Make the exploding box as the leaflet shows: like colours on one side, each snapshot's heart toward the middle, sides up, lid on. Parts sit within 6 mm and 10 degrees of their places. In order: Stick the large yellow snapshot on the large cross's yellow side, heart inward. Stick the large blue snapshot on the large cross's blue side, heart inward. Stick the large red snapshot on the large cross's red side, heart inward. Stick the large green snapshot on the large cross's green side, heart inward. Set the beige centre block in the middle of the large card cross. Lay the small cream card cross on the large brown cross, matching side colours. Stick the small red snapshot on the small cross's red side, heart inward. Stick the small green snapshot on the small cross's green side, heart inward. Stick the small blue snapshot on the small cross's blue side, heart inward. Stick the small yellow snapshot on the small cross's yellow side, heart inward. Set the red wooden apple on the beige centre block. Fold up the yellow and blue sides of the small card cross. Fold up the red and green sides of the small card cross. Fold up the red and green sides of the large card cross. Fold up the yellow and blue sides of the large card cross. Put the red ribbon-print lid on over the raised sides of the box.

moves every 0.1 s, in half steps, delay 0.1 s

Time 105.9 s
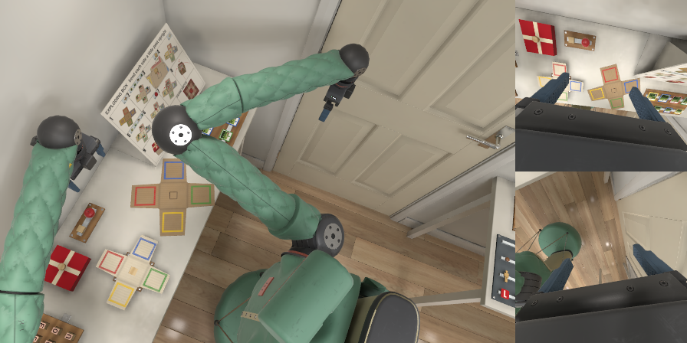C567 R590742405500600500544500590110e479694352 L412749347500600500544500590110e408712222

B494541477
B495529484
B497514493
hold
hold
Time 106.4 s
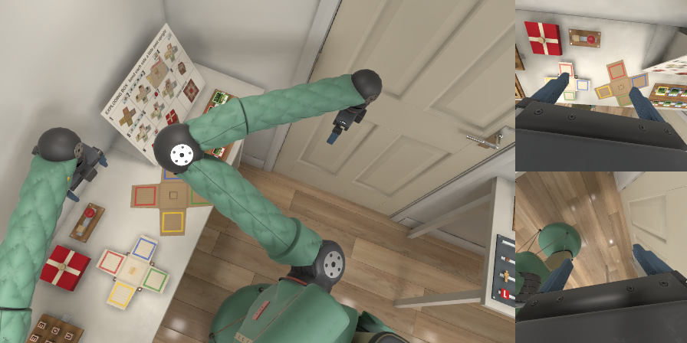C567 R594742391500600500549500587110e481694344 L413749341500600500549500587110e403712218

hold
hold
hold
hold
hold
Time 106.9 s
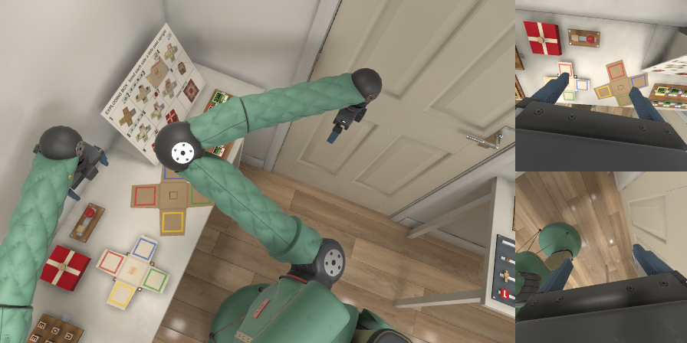C567 R594742392500600500549500587110e481694343 L413749342500600500549500587110e403712217

hold
hold
R501494496
R500492494
R501490496e489506497 Le496506507
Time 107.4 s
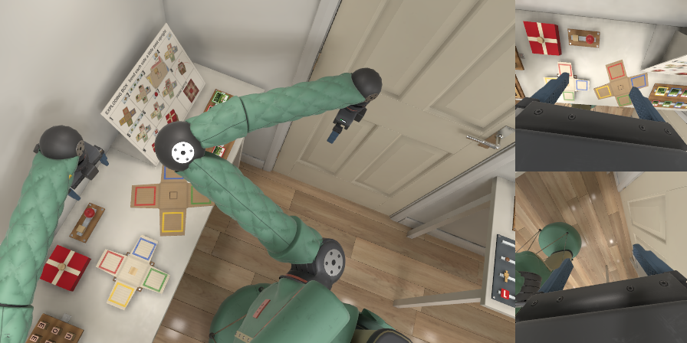C567 R594742392500600500549500587110e481694344 L413749343500600500549500587110e403712218

R501488499e489502497 L501498496
R501486499e489500497 Le495502509
R501486496e489502497 Le495502509
R501482496e489498497 Le495500509
R501480496e489496497 Le493500507
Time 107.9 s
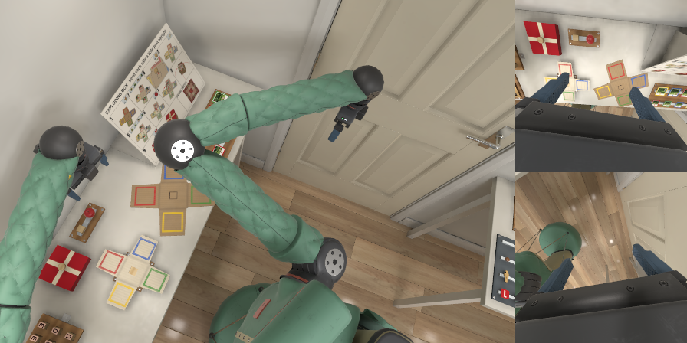C567 R594740392500600500549500587110e481691343 L413749342500600500549500587110e402711217

R501476499e489494497 Le493498507
R501474499e489492497 Le493496507
R501472496e489488497 Le493494507
R501470496e489486497 Le493494507
R501468496e489486497 Le492494509
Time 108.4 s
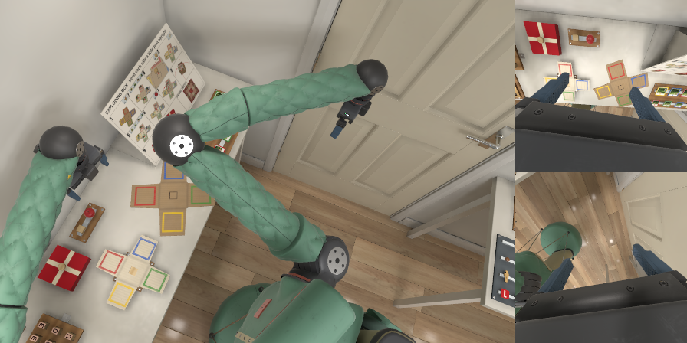C567 R594733392500600500549500587110e481686343 L413749342500600500549500587110e401707217

R501466499e489484497 Le492494509
R501464499e489480497 Le490492507
R501464496e489480497 Le490490507
R501462496e489478497 Le492488509
R501460496e489478497 Le492490509
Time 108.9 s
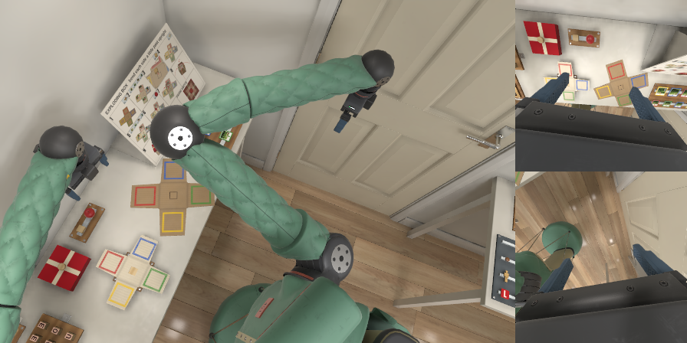C567 R594725392500600500549500587110e481677344 L413749342500600500549500587110e399703217

R501458499e489474497 Le492488509
R501458499e489474497 Le492488509
R501454496e489472497 Le492488509
R501454496e487472496 Le492488509
R501454496e487472496 Le492488509
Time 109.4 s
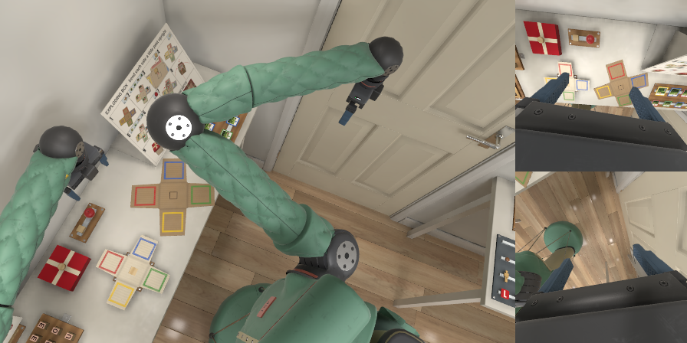C567 R594713392500600500549500587110e481666344 L413749342500600500549500587110e397697217

R503452497e489472497 Le492488509
R503452497e489474497 Le493488510
R500452497e487474496 Le493488510
R500450497e487472496 Le493488510
R501448496e489470495 Le493488510
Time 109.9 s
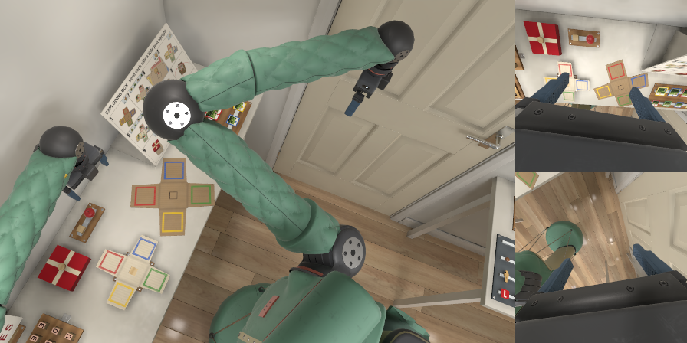C567 R594701392500600500549500587110e481655343 L413749342500600500549500587110e396691217

R501454496e487472496 Le493488510
R501458496e486474497 Le493488510
R503454497e487472496 Le493488510
R503456497e487474496 Le495488511
R500456497e487474496 Le496488510
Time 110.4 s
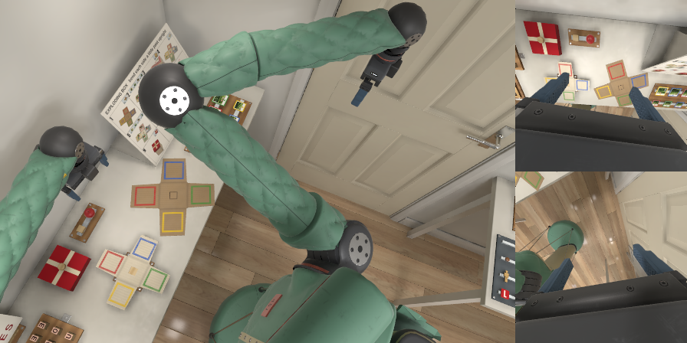C567 R594689392500600500549500587110e481642343 L413750342500600500549500587110e394685218

R500454497e487474496 Le495488511
R501454496e487474496 Le496490510
R501456496e486476497 Le496490510
R501456496e486474497 Le496488510
R503454497e487472496 Le496488513
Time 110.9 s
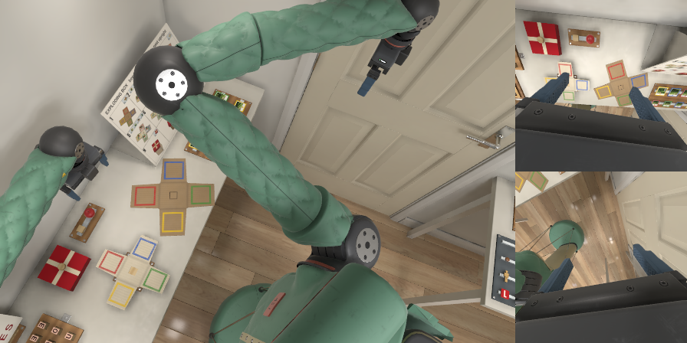C567 R594678392500600500549500587110e481631343 L413749342500600500549500587110e393679218

R503456497e487474496 Le497490511
R501456496e487476496 Le497490511
R501456496e484476496 Le497490511
R501458496e486476497 Le497490511
R501458496e486476497 Le497490511
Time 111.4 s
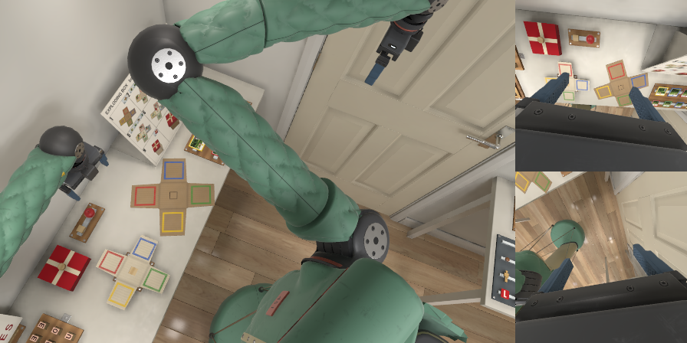C567 R594666392500600500549500587110e481620343 L413749342500600500549500587110e392673219

R501458496e486476497 Le497490511
R503460497e486476497 Le499490513
R503462497e486476497 Le499490513
R501464496e484478496 Le499490513
R501464496e486482495 Le500492511
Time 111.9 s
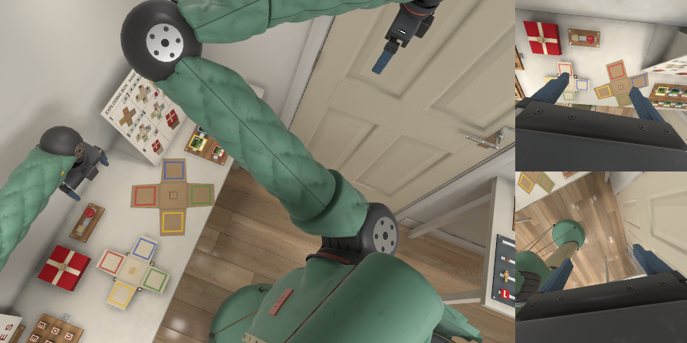C567 R594656392500600500549500587110e481607344 L413749342500600500549500587110e391666221

R501466496e486486495 L501496496e500496511
R501468496e486490495 Le500498511
R501470496e484492496 Le500498511
R503474497e486494497 Le500500511
R503474497e487494496 Le502500510
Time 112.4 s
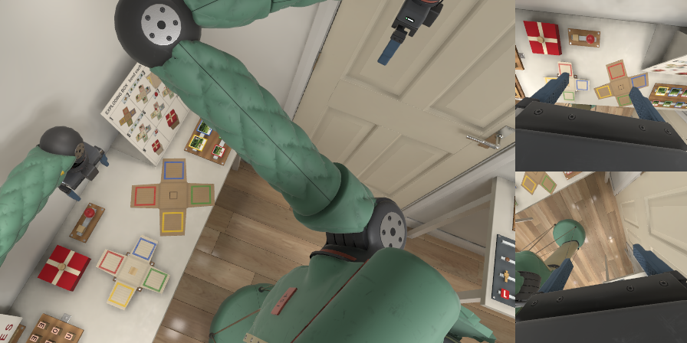C567 R594649392500600500549500587110e481600344 L413750342500600500549500587110e391663221

R501476496e486498495 Le502502510
R501478496e486500495 Le502502510
R501482496e486504495
R501484496e486506495 Le502504510
R501486496e484508496
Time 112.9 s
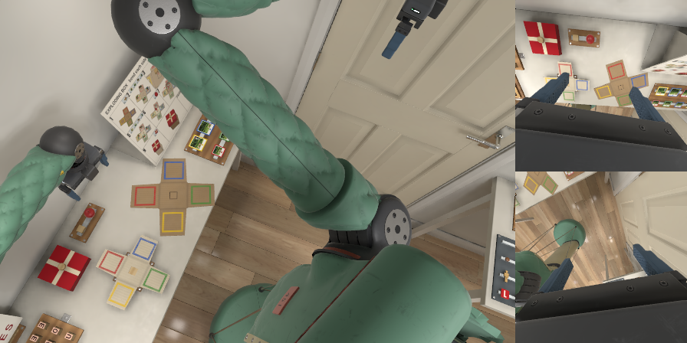C567 R594644392500600500549500587110e481595344 L413749342500600500549500587110e391661222

R503490497e484510496 L500494497
R503492497e486512495
Re486514495
hold
hold
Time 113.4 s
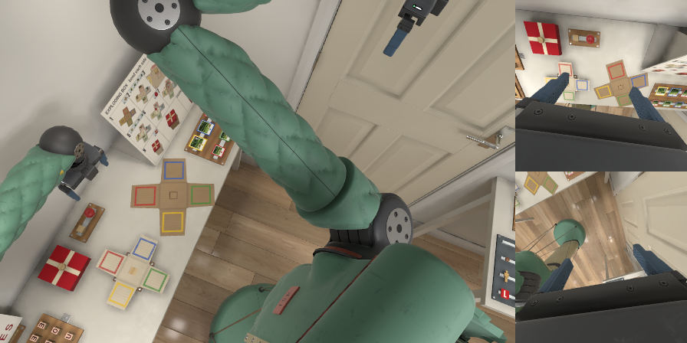C567 R594643392500600500549500587110e481594344 L413749342500600500549500587110e391660222

hold
R490506504504498487460 L521506504507494490460
R476516516505496472460e427586469 L547516512514486480460
R465526533507494449460e411596425 L580526515523474464460
R467530549511490430468e413586391 L605528518529464450460
R477524553511486422500e424584391 L620520510526456441469
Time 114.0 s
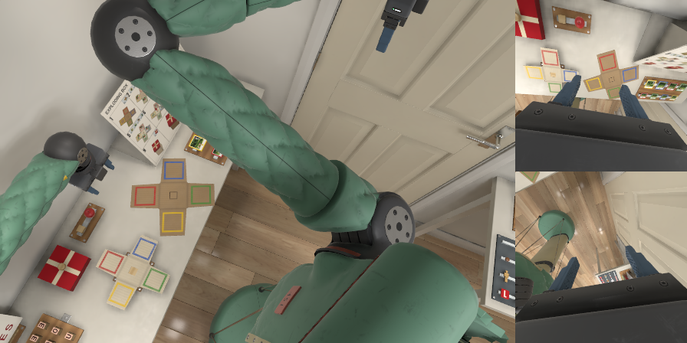C567 R589648399528596504543484589064e466609330 L426754345519597513534481592057e389674216

R488512558511484419500e437586412 L626504505521452434500
R499498565509484415500e445594433 L625490503517450430500
R499484565510482418500e452604454 L609476502513452432500
R490470568507480418500e454624470 L596468498508450431500
R480456567507482418500e459646491 L579462496504452432500
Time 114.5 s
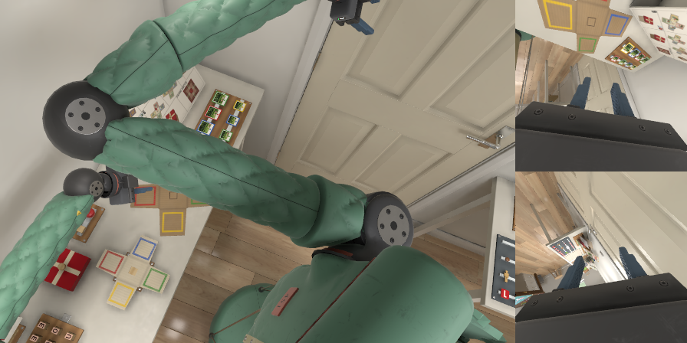C567 R586648415585550518506458591064e453631316 L457753346558568544473465590037e390701200

R467444563507482418500e465666502 L562456493500454431500
R457438556507484421500e473676508 L547456492497456434500
R446434551507484426500e485684513 L532458492494458436500
R440432545507486432500e498684517 L523458494493462441500
R434434540507488432500e513684527 L513460493493464441500
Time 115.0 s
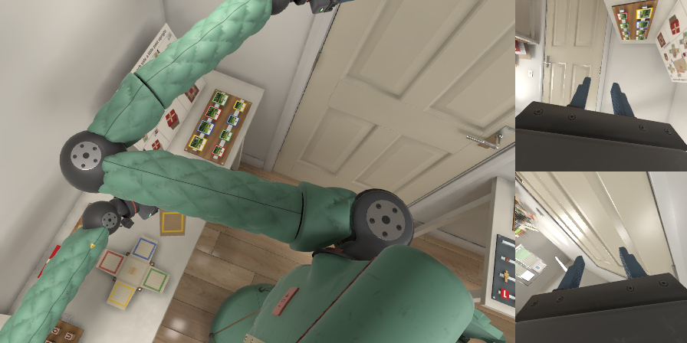C567 R576635430594488531467464587064e448664318 L469744344565535567429496571037e393713189

R451456528505492452500e514636517 L503464494492464442500
R480480512502496480500 L494466494492466445500
L497476494495478462500
hold
hold
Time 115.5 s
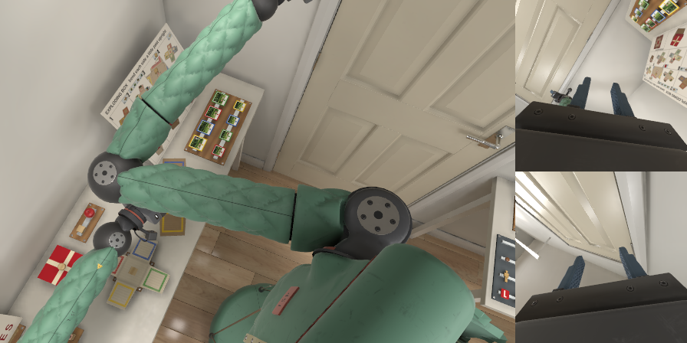C567 R566626436583457536451476584064e450689322 L469736342554511584420540546037e395718179

L503498503500498500500
hold
hold
hold
hold
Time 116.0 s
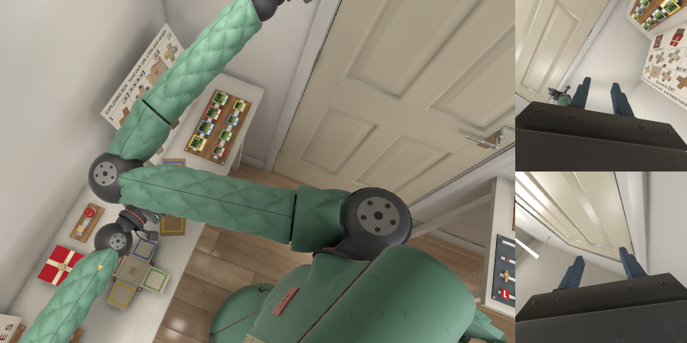C567 R566626436583457536451476584064e450690322 L469736343553511584420540545037e395718179

R506496497 L506496497
R507496496 L507494498
R507496498 L507494498
hold
hold
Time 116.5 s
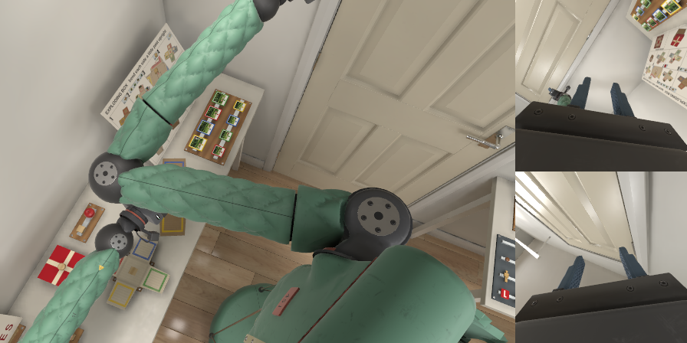C567 R566626435583457536451476584064e450690322 L469735342553511584420540545037e394717180

hold
L494492503498494490500
L482488505495486476500
L463490501491474458500
L446494498487464441500
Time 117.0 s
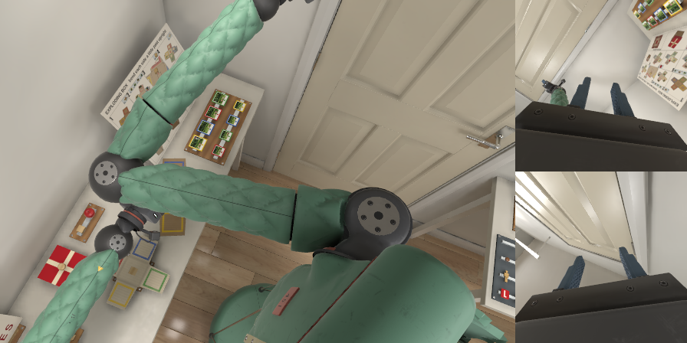C567 R566626436583457536451476584064e450690322 L466734343548507588423551538037e395718179

L436504494486460434500
R501498501499498499500 L429514490484460432500
R495496520494490497500 L422526486484458432500
R487492540489482492500 L422534483483456434500
R473482566480472481500 L420544479483456434500e511516474
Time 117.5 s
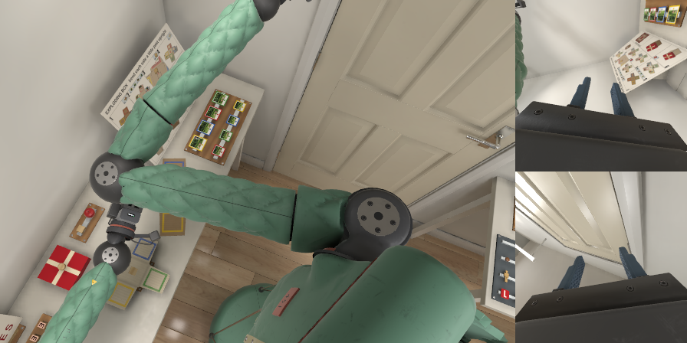C567 R565625438580457542446480582064e450690322 L446739341514503599462592503037e398724169

R462470583474466469500 L419552478483456434500
R460452567478472457500 L430554477485458444500
R460438548486480448500 L437550476486462451500
R453430532492486442500e600656601 L440550476489462454500
R432422516497488434500e615642599 L437560473488458449500
